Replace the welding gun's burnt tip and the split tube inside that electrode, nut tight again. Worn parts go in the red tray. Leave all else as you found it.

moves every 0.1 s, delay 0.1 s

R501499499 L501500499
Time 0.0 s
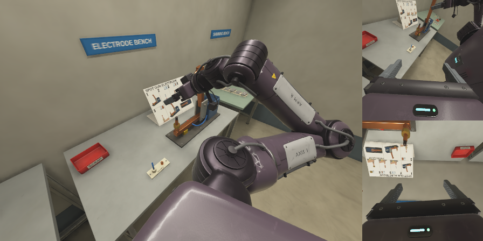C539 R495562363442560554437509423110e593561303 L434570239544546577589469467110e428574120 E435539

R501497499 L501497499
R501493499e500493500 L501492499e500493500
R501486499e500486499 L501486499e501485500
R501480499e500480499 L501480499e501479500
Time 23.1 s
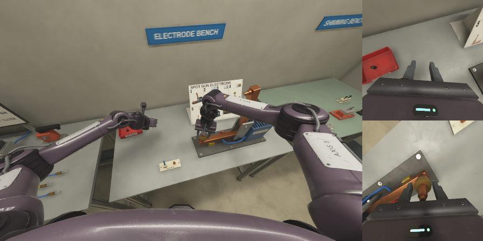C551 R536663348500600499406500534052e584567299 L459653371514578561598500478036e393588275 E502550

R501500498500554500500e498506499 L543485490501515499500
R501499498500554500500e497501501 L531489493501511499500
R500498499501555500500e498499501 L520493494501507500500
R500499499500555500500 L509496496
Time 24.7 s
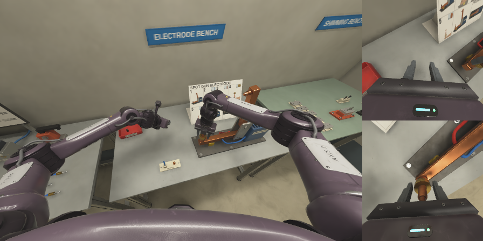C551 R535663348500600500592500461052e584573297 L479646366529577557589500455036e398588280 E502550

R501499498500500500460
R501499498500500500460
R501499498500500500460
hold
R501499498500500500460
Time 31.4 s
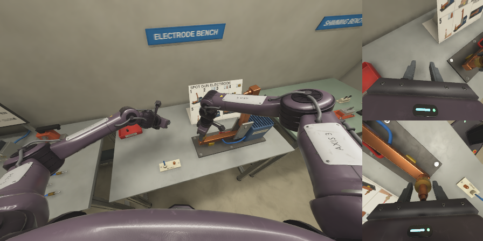C551 R535662348500600499439500421052e581558301 L479646366529577557589500455036e397588280 E502550

R501500498500554500500
R501500499500554500500e499511498
R500499498500555500500
R500499498500555500500
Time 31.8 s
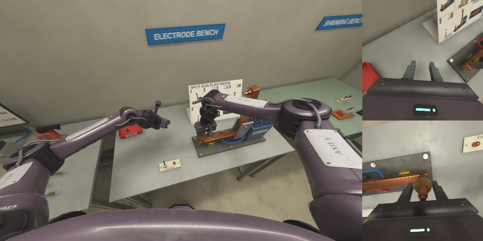C551 R535662348500600500400500492052e583564300 L479646366529577557589500455036e397588280 E502550

R500500498501555500500
R500500498501555500500
R500499498500554501500e498508499
R501499499500554501500e497501501
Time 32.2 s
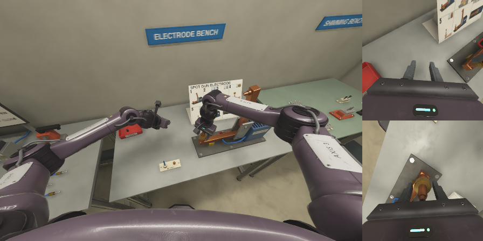C551 R535662348500600500428500569052e584569298 L479646366529577557589500455036e397588280 E502550

R501499499500555500500
R500499499500555500500e496501501
R500500498500555500500e497499501
R500499498500555500500e496499502
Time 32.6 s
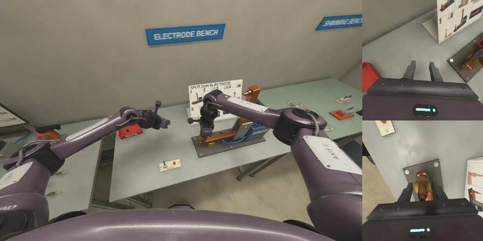C551 R535663348500600500502500600052e584571298 L479647366529577557589500455036e397588280 E502550

R501499498500555500500e497501501
R500499499501555500500e497500501
R500499499501555500500e497499501
R500499499500555501500e497500501
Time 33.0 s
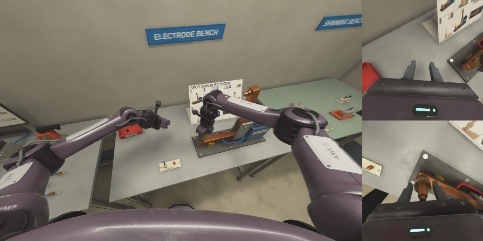C551 R535663348500600500576500565052e585570298 L479647366529577557589500455036e397588280 E502550

R501499498500555501460
R501499498500555500460
R501500498500551500460
R500500498500531500500
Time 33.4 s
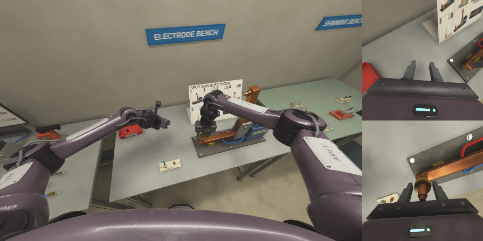C551 R535662348500600500599500487052e585573297 L479647366529577557589500455036e398588280 E502550

R500499498500511500460
R501499498500502500490
R501499498500500500490
R501499498500499500490
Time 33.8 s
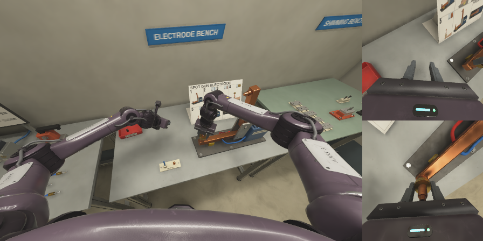C551 R535663348500600500592500460041e585574297 L479647366529577557589500455036e398588279 E502550

hold
hold
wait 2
R500499498500477500500e497493503
R500499499500454500500e496483506
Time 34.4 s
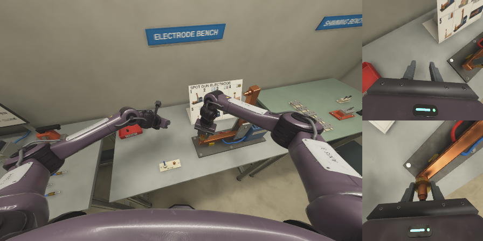C551 R535663348500600500592500460041e585574297 L479647366529577557589500455036e398588279 E502550

R500499499500446500500e495480507
R500498499500445499500
R500498499500445499500
R500498499500445499500e494487504
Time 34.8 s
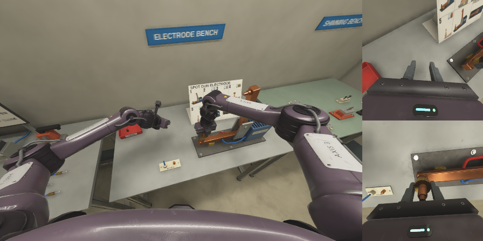C551 R535663348499600500594500535040e584567299 L479647366529577557589500455036e397588280 E502550

R500498499500445499500
R500498499500445499500
R500498499500445499500e491486504
R500498498500445500500
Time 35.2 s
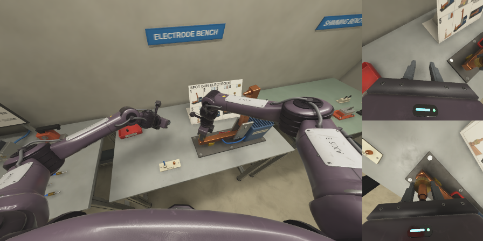C551 R535662348499600500537501593040e583562300 L479646366529577557589500455036e397588280 E502550

R500498498500445500500
R500498498501445500500
R500498498500445500500
R500498498500445500500
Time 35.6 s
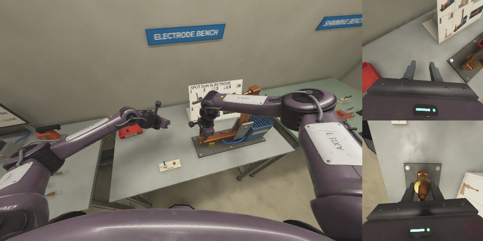C551 R535663348500600499456500590040e581556301 L479647366529577557589500455036e397588279 E502550

R500498498500445500500
R500498498500445500500
R500498498500445500500e494496502
R500498498500445499500e497502502
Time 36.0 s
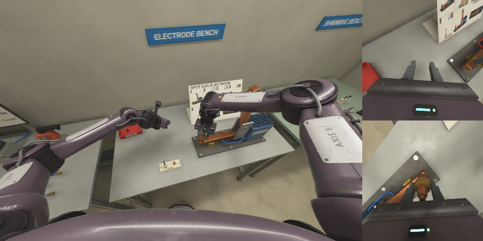C551 R535663348500600499404500527040e578551302 L479647366529577557589500455036e397588279 E502550

R501498498500445499500e498502502
R501498498500445500500e496500501
R501498498500446499500e498501502
R501498498500445499500e498501502
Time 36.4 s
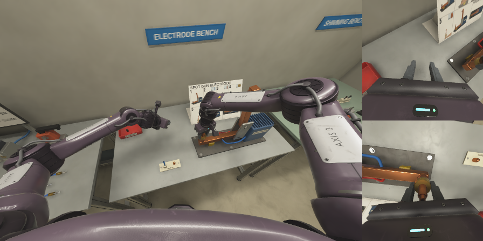C551 R535662348500600499410500456040e578550302 L479646366529577557589500455036e397588279 E502550

R501498498500445499500e498501502
R501498498500445499500e498501502
R501498498500445499500e498501502
R501498498500445499500
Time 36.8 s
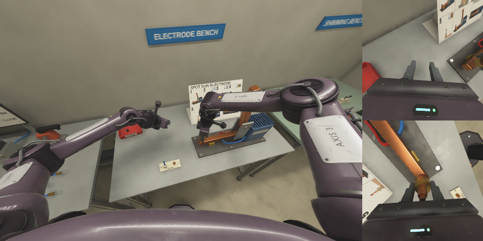C551 R535662347500600500482500402040e578551302 L479647366529577557589500455036e397588279 E502550

R501498499500445500500
R501498499500449500512
R501498499501468500500
hold
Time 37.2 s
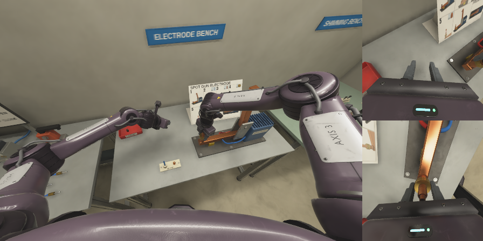C551 R535662348500600500560500420040e576547303 L479647366529577557589500455036e398588279 E502550

hold
hold
R501499498500500500500
hold
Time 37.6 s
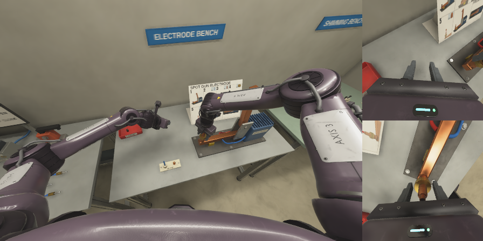C551 R535662348500600500567500426052e575546302 L479647366529577557589500455036e397588279 E502550

hold
R501500499500523500500
R501500499500547500500
R501500498500555500500
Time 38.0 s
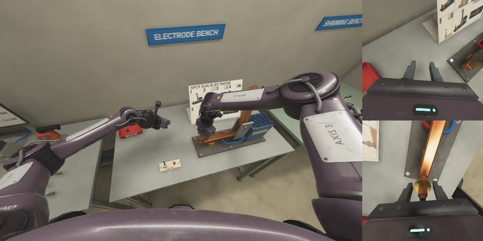C551 R535662348500600500556500417052e576547302 L479647366529577557589500455036e398588280 E502550

R501499498500555500500
R501499498500555500500
R501500498501555500500
R500500498501554500500
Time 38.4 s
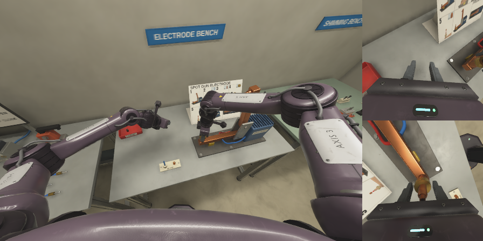C551 R535662348500600500466500406052e580554302 L479647366529577557589500455036e397588279 E502550

R500499498500554500500
R501499499500555501500
R501500499500555500500
R501500498500555500500
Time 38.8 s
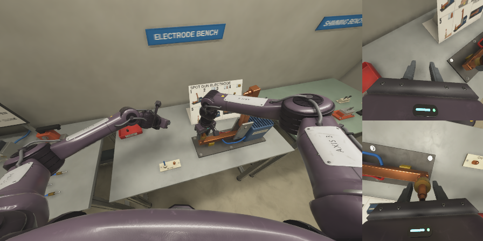C551 R535662348500600500412500452052e583560300 L479647366529577557589500455036e398588279 E502550

R500499498501554500500
R500499499501555500500
R500499499500555500500
R501500498500555500500e498508499
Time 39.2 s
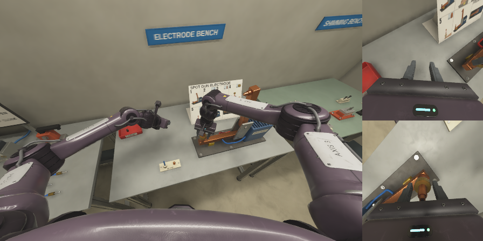C551 R535662348500600500410500543052e584566299 L479647366529577557589500455036e397588280 E502550

R500500498500555500500
R500499499500554500500e498503499
R500499498500554501500e499500500
R501499498501555500500e498500501
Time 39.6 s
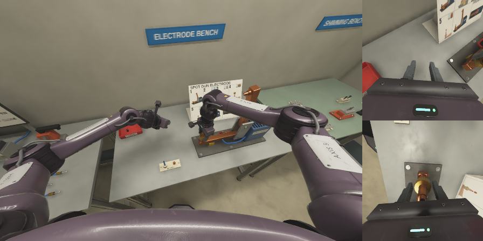C551 R535662348500600499461501592052e584569298 L479646366529577557589500455036e397588279 E502550

R501499498500555500500e497502501
R500499499500555500500e496500501
R500499499500555500500
R500499499500555500500e497501500
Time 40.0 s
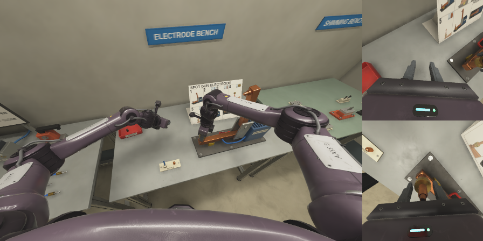C551 R535662348500600500552500585052e585569298 L479646366529577557589500455036e397588280 E502550

R501500498500555500500e497500501
R500499499501555500500e497499501
R501500498501555500460
R501499499500555501460
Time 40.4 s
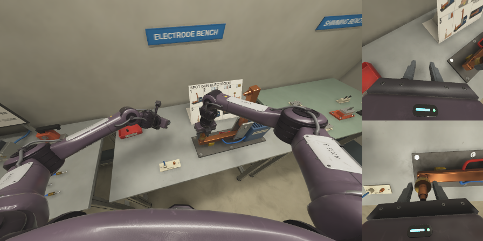C551 R535662348500600500598500518052e585570298 L479646366529577557589500455036e397588279 E502550

R501499498500551501460
R501499499500531500500e496503501
R501500498500511500500
hold
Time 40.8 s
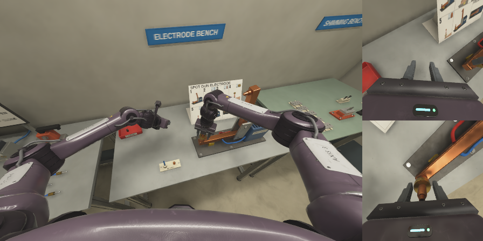C551 R535662348500600500592500462052e585573297 L479647366529577557589500455036e397588280 E502550

R500499498
hold
R500499499500499500460
R501499499500500500490
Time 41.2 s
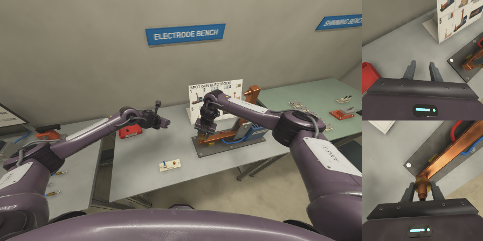C551 R535662348500600500592500460041e585573297 L479646366529577557589500455036e397588280 E502550

R501499499500500500490
R501499499500500500490
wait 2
R501499499500477500500
R501499499500453500500
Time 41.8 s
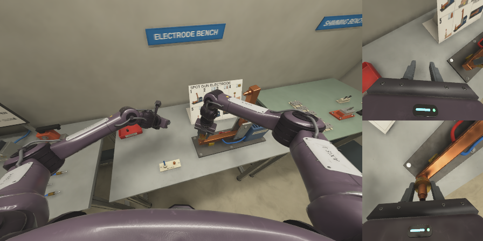C551 R535662348500600500593500464041e585573297 L479646366529577557589500455036e398588280 E502550

R501499499500446500500
R500499499500445499500e494488505
R500499499500445499500
R500499499500445500500
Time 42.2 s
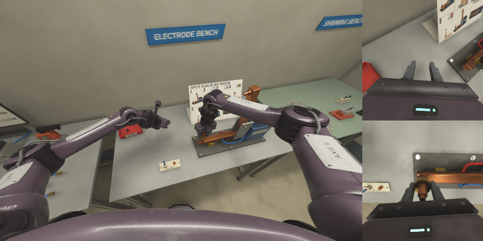C551 R535662348499600500590500544041e585569298 L479646367529577557589500455036e397588280 E502550

R500499499500445500500e495487504
R500499499500445499500
R500499498500445499500
R500499498500445500500
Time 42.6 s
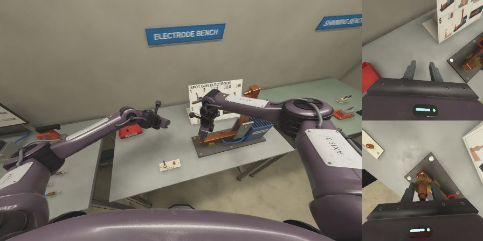C551 R535662348500600500528501596041e584563300 L479646366529577557589500455036e397588280 E502550

R500499498500445500500e492486504
R500499498500445500500
R500499498500445500500
R500499498500445500500
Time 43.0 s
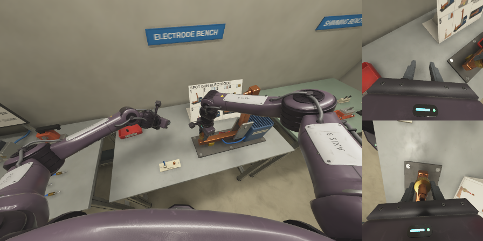C551 R535662348500600499447500585041e582557301 L479647366529577557589500455036e397588279 E502550

R500499498500445500500
R500499498500445500500e489485504
R500499498500445499500e491490504
R501499498500445499500e495498502
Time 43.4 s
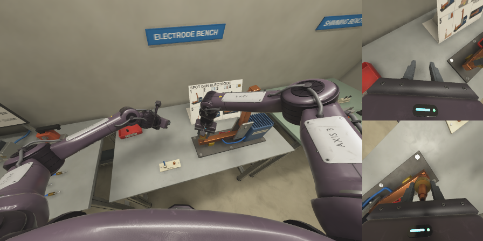C551 R535662348500600499401500517041e579551302 L479647366529577557589500455036e397588279 E502550

R501499498500445499500e495502501
R501499498500445499500e497501502
R501499498500446499500e498502502
R501499498500446499500
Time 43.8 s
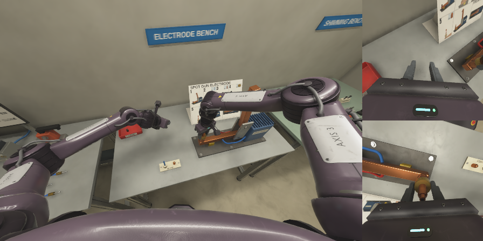C551 R535662348500600500421500438041e578551302 L479647366529577557589500455036e397589279 E502550

R501499498500445499500e496499502
R501499498500445499500e497504501
R501499498500445499500e498505501
R501499498500445500500
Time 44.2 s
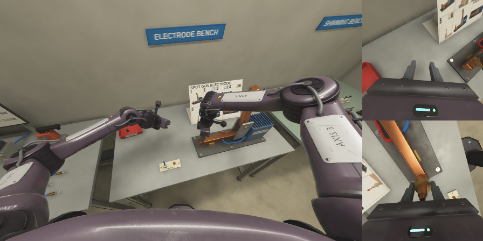C551 R535662348500600500493500400041e578550302 L479647366529577557589500455036e398588279 E502550

R501499499500445500500
R501499499500449500511
R501499499500468500500
hold
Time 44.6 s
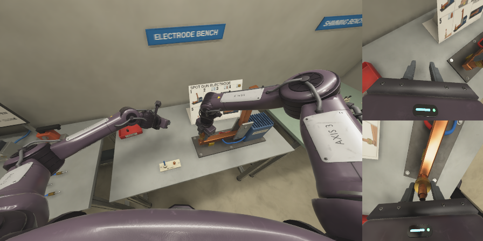C551 R535662348500600500559500420041e576546303 L479647366529577557589500455036e398588280 E502550

hold
hold
hold
hold
R501499498501523500500
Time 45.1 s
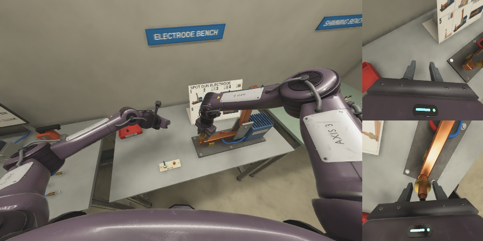C551 R535662348500600500567500426052e575546302 L479647366529577557589500455036e398588279 E502550

R501499499501546500500
R501500499500554500500
R501500499500555500500
R501500498500555500500
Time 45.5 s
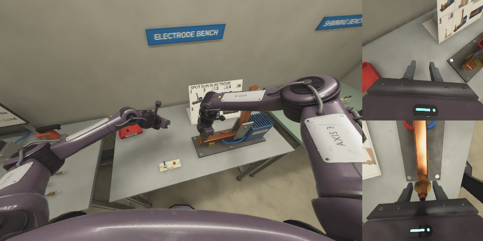C551 R535662348500600500528500404052e578550302 L479647366529577557589500455036e398588280 E502550

R501499498500555501500
R500499498501555501500
R501499498500555500500
R501500498500555500500
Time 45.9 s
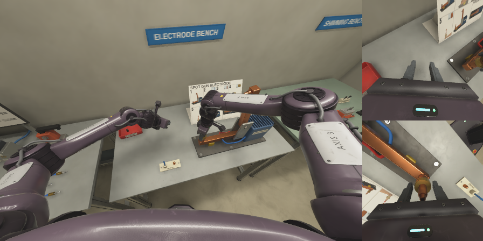C551 R535662348500600500447500415052e582557301 L479647366529577557589500455036e398588279 E502550

R500500499500554500500
R500500499500554500500
R501499498500555500500
R501499498501555500500
